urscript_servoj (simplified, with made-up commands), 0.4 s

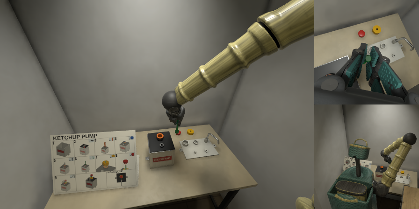R joints 153 22 26 129 90 53 120, 651 -214 265, 44 -33 -84, -59 -80 0, 10. Torso joints 582. Camera 139 -14 695, 85 -13 -51, -15 -99 0
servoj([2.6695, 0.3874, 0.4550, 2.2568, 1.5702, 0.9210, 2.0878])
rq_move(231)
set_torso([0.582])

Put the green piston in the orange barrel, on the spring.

servoj([2.6939, 0.3223, 0.5986, 2.2590, 1.6565, 0.9209, 2.0225])
rq_move(255)
